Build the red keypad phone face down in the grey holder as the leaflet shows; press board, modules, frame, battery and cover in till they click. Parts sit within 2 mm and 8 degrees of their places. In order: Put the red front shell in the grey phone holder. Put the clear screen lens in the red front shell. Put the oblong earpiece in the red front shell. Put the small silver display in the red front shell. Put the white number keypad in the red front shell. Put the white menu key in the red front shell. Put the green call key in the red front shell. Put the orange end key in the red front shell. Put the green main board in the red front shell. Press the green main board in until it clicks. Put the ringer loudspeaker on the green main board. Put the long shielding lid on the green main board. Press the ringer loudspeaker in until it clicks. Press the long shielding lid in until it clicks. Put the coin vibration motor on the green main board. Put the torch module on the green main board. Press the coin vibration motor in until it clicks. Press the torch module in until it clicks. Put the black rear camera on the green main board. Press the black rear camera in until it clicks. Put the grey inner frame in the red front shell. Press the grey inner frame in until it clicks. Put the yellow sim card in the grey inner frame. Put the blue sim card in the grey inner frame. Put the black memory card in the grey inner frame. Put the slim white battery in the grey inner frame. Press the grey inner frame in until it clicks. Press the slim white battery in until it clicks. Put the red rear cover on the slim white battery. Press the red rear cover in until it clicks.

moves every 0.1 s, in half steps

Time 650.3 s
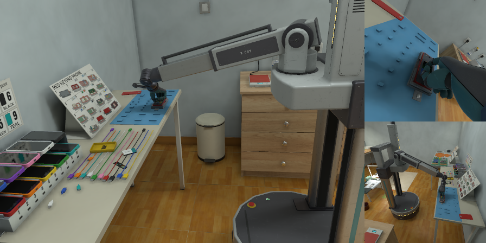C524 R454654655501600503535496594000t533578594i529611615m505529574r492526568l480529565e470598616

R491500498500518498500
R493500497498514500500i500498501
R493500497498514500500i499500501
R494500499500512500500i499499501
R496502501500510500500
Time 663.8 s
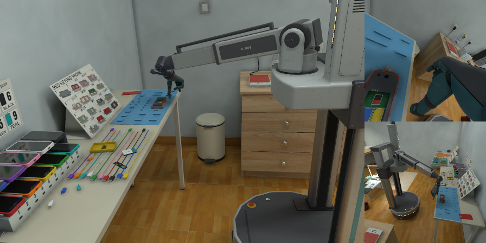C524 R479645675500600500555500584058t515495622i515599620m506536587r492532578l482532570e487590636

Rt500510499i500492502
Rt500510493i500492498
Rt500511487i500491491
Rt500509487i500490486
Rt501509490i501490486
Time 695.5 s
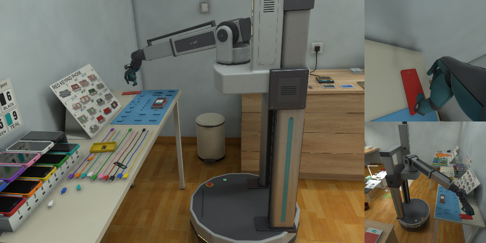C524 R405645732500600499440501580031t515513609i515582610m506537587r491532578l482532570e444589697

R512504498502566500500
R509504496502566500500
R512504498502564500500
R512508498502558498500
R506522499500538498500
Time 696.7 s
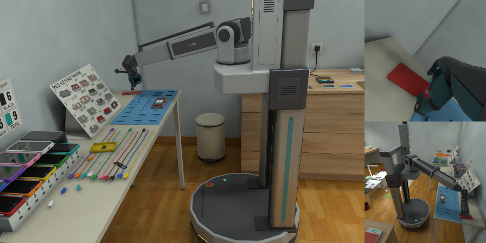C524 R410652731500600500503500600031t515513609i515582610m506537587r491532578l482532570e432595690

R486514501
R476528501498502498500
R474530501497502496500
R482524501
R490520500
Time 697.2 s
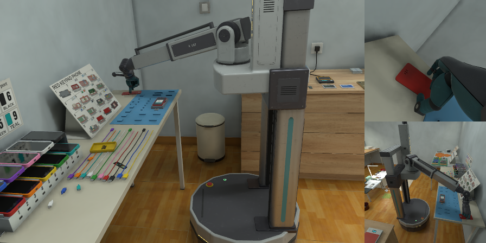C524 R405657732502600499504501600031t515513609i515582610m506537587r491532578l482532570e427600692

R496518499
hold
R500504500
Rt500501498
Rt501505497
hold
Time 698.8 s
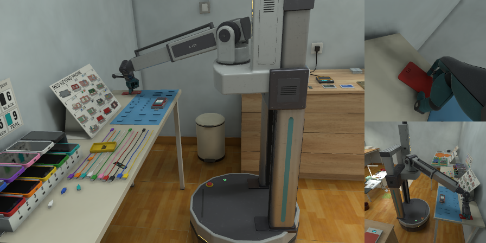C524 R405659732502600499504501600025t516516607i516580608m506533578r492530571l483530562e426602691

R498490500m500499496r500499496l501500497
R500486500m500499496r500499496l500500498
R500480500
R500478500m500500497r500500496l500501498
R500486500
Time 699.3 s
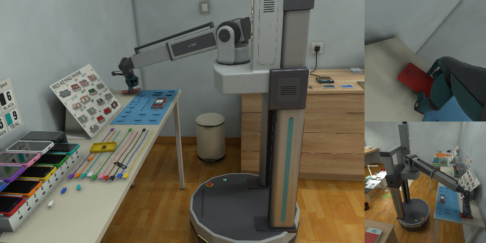C524 R405655732501600499504501600025t516516607i516579607m507531573r492528567l483530558e427598691

hold
Rm500501498r500500497
hold
R498496498
R498482498
R498468500
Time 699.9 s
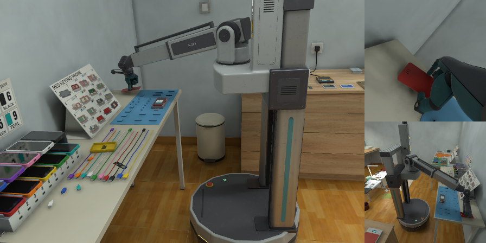C524 R404651732501600499504501600025t516516607i516579607m507533570r492529564l483531556e427596691

R500464500
R500472500
R500484500
hold
hold
hold
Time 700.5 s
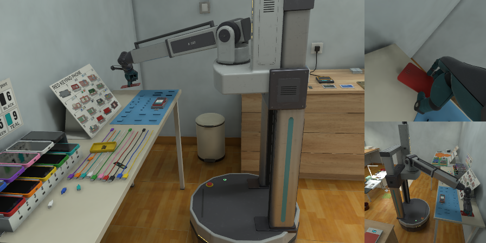C524 R405646732501600499504501600025t516516607i516579607m507533570r492529564l483531556e427590691

B498502500
B492507500
R500498498 B483515500
B475523501
B468530501
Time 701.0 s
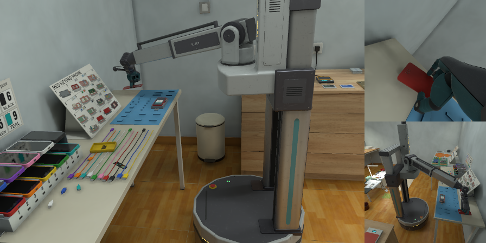C524 R410647725502600498504502600025t516516607i516579607m507533570r492529564l483531556e433590684

B463534500
B460536500
B459537501
B461535501
B465532500
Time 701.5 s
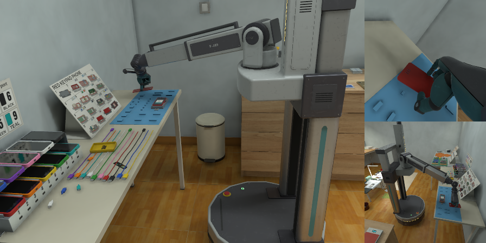C524 R430646703501600499504501600025t516516607i516579607m507533570r492529564l483531556e452591663

B471527500
B477521500
B486513500
hold
hold
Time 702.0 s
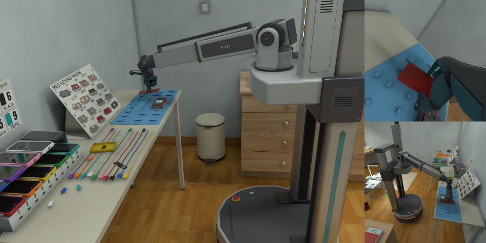C524 R440646693501600499504501600025t516516607i516579607m507533570r492529564l483531556e462591653

hold
hold
hold
hold
hold
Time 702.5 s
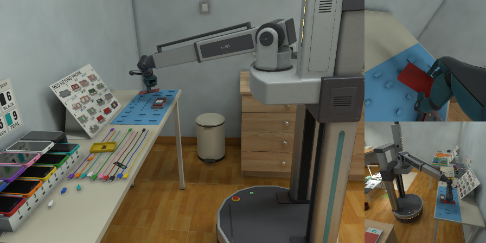C524 R439646693501600499504501600025t516516607i516579607m507533570r492529564l483531556e462590653

R506498489500482500500
R514496477500462502500
R523494469501450504500
R526492465501442504500
R525492463501440504500
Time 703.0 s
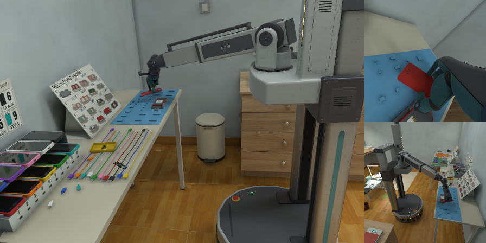C524 R444645686500600500463500593025t516516607i516579607m507533570r492529564l483531556e476589648

R523494463499440506500
R525494463497438505500
R525494463497438505500
R524494465497440505500
R524494465497440505500
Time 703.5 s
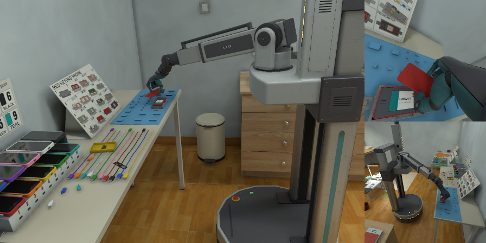C524 R451643676497600497418499558025t516516607i516579607m507533570r492529564l483531556e494588648

R524494465494440503500
R522494467494442503500
R516496475496454503500
R511498482496468501500
R504498491496484501500
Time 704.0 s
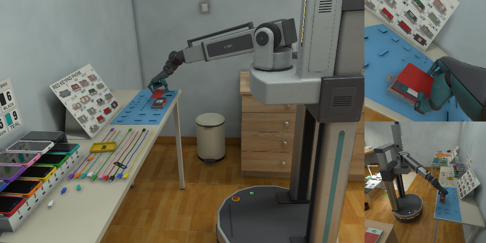C524 R456642668496600494402498519025t516516607i516579607m507533570r492529564l483531556e503587653

hold
hold
R500528498497498496500
R499552496495498493500
R498552498
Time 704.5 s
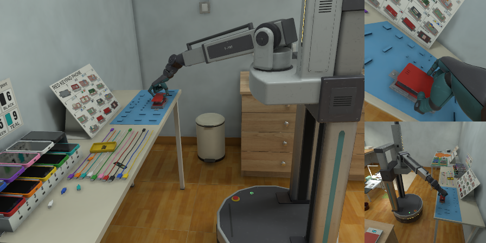C524 R456649668499600491402501518025t516516607i516579607m507533570r492529564l483531556e502591655

R500538498497500496500
R500522500
R500512500
R500506500
R500502502
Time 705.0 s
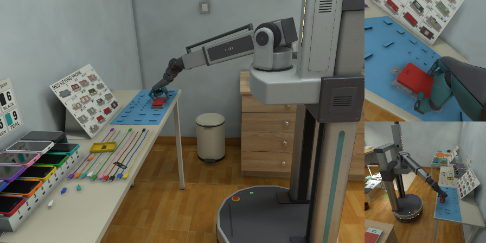C524 R456653668500599490402502518025t516516607i516580607m507533570r492529564l483531556e501596655

R502502502
R502502502
R500504502499500504500
R498504500499500506500
R498502500499500504500
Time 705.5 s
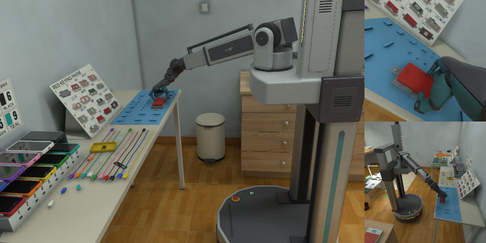C524 R457653668497599489402499518025t516516607i516580607m507533570r492529564l483531556e503596656

Rt501504499i500496500
Rt500501500i500499500r500500499
Rt500499500i500500501r500499500
Ri500501501r499500500
R498502500t499498501i499501502r500500499
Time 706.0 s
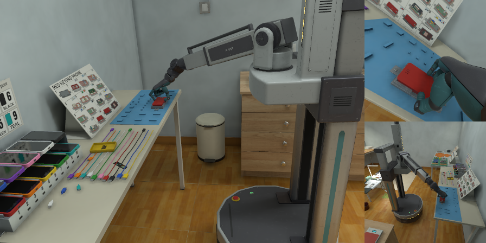C524 R457653668496599489402498518026t516515607i516580608m507533570r492528565l483531557e503597656

Rt499497502i499502503r500501500
Rt499496503i499504505
Ri500504505
Ri500505505r500500499
R498508500t500500501i500506504
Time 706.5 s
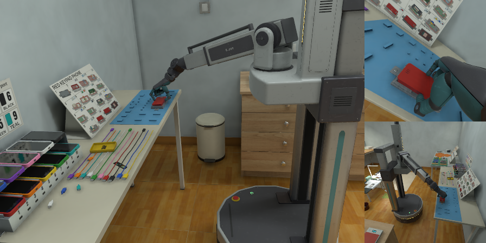C524 R457652668496599489402498518030t515511610i516580612m507533570r492529565l483531557e503596656

hold
Ri499506501
Ri499506501
R496508503501500496500t500502497i499504498m500504517r499503513l499501514
R498492513505500495500t501506496i500498493
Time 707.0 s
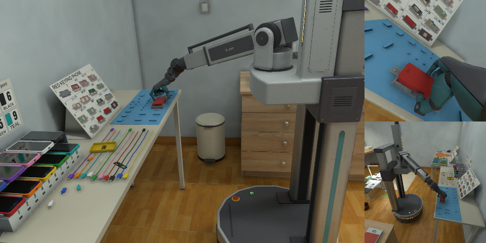C524 R457652669496599490402498517030t515513609i516582612m507534578r492530571l482531563e503596656

R503478524511500494500t501509495i500495493
R505474528513500493500t501505497i501493494
R505480526513500493500t501504498
R501490516t501503498i501497499
Rt500501500i500499500
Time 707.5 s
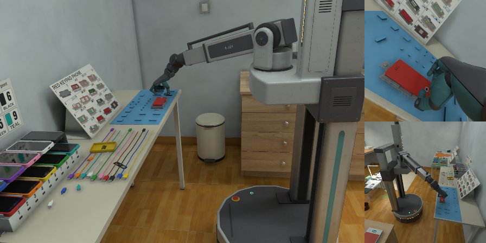C524 R458648675500600499402500517020t517521605i517576605m507536587r491532578l482532570e503591657

Rt500503499i501496499m500499498r500499498l501500499
Rt500501500i500499500m499500500r500499500l501501501
R496500501502500500500i500498500
R484496513m500500501
R472488526l500500501
R462484536r500500499
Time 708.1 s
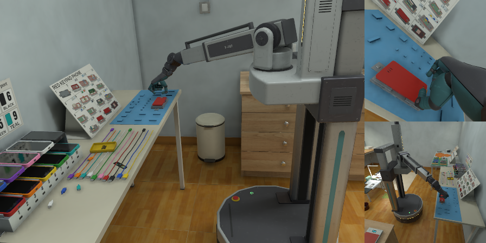C524 R454646679501600500402501517017t517523605i517573605m506536586r491531579l482532570e500590660

R459482540
R468486533502500500500
R477490521
R488494510
hold
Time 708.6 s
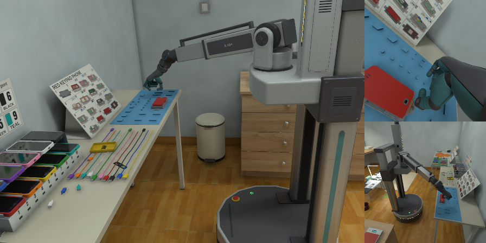C524 R448643685501600500402501517017t517523605i517573605m506536586r491531578l482532571e492587667

hold
hold
R498500498t504501501i500503502m500501501
Rt526514503i499517506m499507514r499503505l500501502
Rt544533497i501539505m497548536r497522529l497506513
Rt546552484i505557490m497587528r491571537l487536531
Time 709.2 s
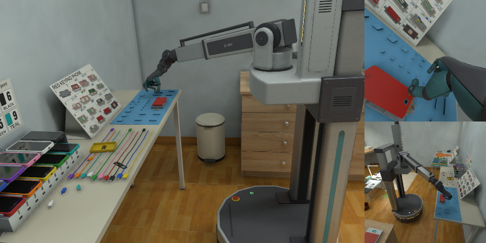C524 R448643685501600500402501517023t551541607i516599612m504559614r489541596l480535578e492587666

Rt525560471i507549482m499597500r493593518l479573520
Rt497553470i508529482r494587487l482580496
Rt487534478i506511490m501529482l486554481
Rt489515490i504502498m501507495
Rt495499503i503495506m500486510r501497503l498503496
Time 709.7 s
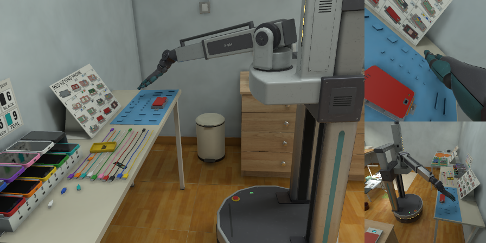C524 R448643685501600500402501517023t559603573i526639593m504642604r482639595l458618583e492587666

Rt494488514i503483516m501430518r503455523l502483513
Rt485481519i503478518m501396488r507407508l511442518
Rt478481515i501477515m501407460r508399470l520419493
Rt480487508m501450452r505430450l519431472
Rt488495502i500492504l515465467
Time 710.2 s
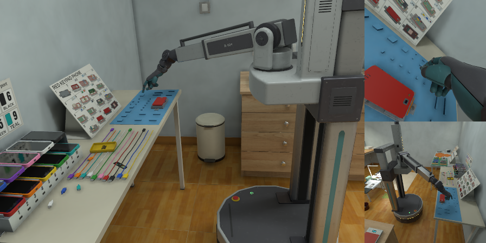C524 R448643685501600500402501518000t535581594i529612614m506530580r491528578l478534580e493587666

Rt496497500m500497489
Rt499498500r501500496
R513502491500500502500r500500499l501499497
R538508472
R561512456500500502500l501500497
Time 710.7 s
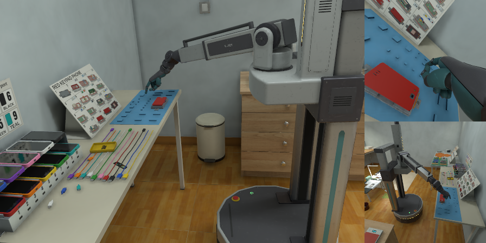C524 R453644681499600501402499518000t533579594i529610616m505529574r492526568l480529568e497588664

R575516447501500504500l501500497
R579518444499500504500
R575516447498500502500l501500498
R556518461
R525522479500500500500l501500498
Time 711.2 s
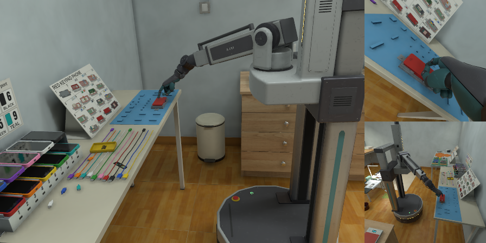C524 R472649668496600501402496518000t533578595i529610616m505529574r492526568l480529566e517592650

R505524495
R498518500
R498510500
hold
R500498500
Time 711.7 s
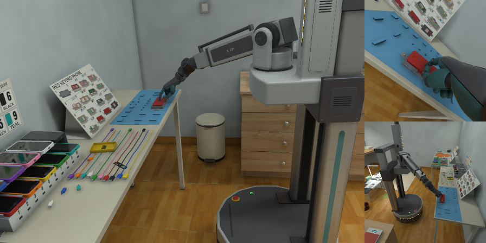C524 R472652668496600501402496518000t533578595i529610616m505529574r492526568l481529564e517595649

hold
R499492506
R499480518
R503482528
R504494534
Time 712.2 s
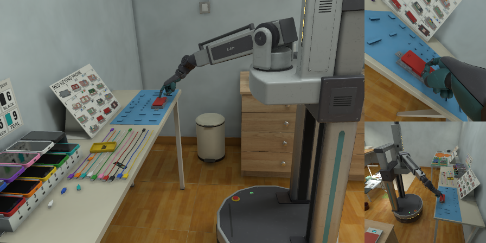C524 R473649673496600501402496518000t533578595i529610616m505529574r492526568l481529564e518592652

R503504528
R501504514
hold
hold
R495496474
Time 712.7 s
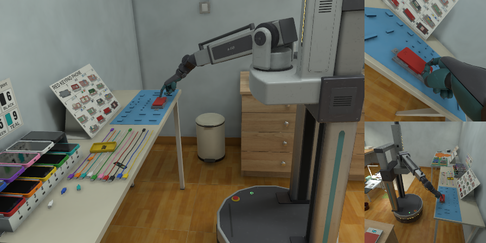C524 R473649675496600501402496518000t533578595i529610616m505529574r492526568l481529564e518593656

R493496454500500498500
R495506464
R495516485
R498516498
R498514500
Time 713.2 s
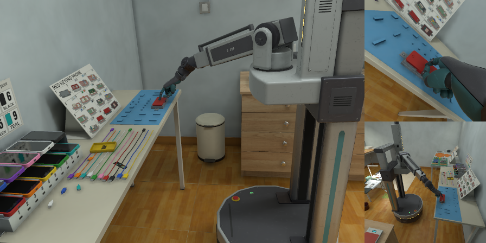C524 R472651669497600501402497518000t533578595i529610616m505529574r492526568l481529564e517594650

R498508502
hold
R499502504
R499502504i499500500
R499502504
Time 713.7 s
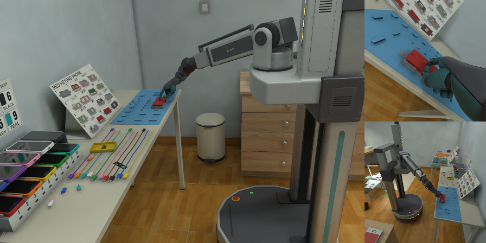C524 R472652669496600501402496518000t533578595i530611615m505529574r492526568l481529564e517595650

R499502504
R498500502
hold
R498498500
R498496502i499499501
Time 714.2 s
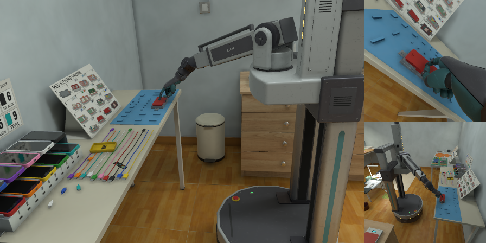C524 R472651670497600501402497518000t533578595i529610615m505529574r492526568l481529564e517594651

R500486510
R502478520
R501486526i501500500
R501500526
R501504518
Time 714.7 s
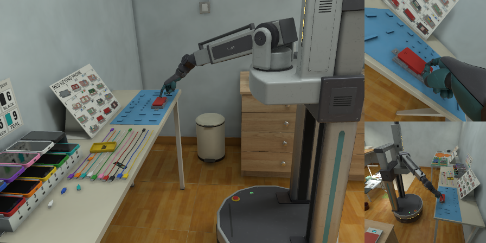C524 R473649676497600501402497518000t533578595i529610616m505529574r492526568l481529564e518592656

hold
hold
hold
R492498467
R485496434
R483494412
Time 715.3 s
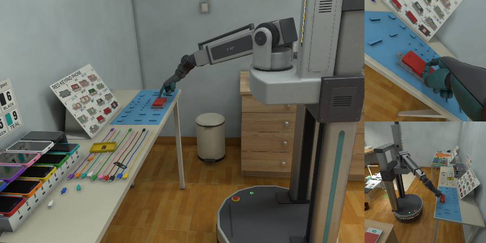C524 R472648669497600501402497518000t533578595i529610616m505529574r492526568l481529564e517591650

R482496406
R483500422
R488506447
R492514471
R495522487
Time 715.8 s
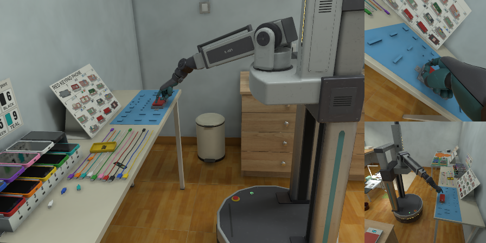C524 R469649651497600501402497518000t533578595i529610616m505529574r492526568l481529564e516592634

R497520496
R498510502
R499504504
R501502504
hold
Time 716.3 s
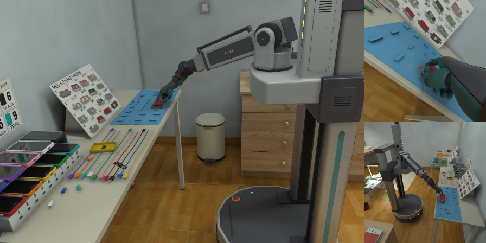C524 R469652651497600501402497518000t533578595i529610616m505529574r492526568l481529564e515594634

R498500502
R499500504
R499502504
R499502504
Ri500501499
